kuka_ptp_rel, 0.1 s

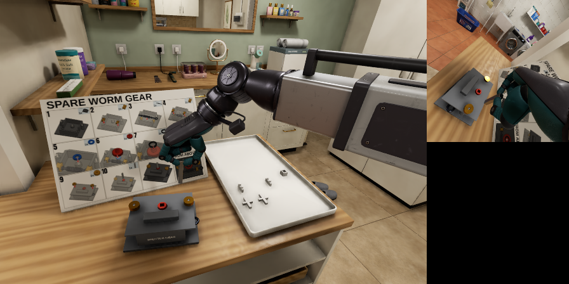R joints -52 90 80 31 -63 -59, 363 564 998, 5 7 -100, -21 98 5, 0, tips 17 37 104, 19 57 104, 7 33 70, -8 29 64, -17 31 57. Torso joints 696. Base. Camera -37 476 1297, 87 3 -50, 6 -100 4

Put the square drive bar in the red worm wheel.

PTP_REL {A1 -1.42, A2 -0.43, A3 10.5, A4 -1.28, A5 -0.08, A6 2.47}
SET_thumb({thumb_x 1.2, thumb_y 0.3, thumb_z -0.6})
SET_ring({ring_x -0.8, ring_y -0.2, ring_z -1.1})
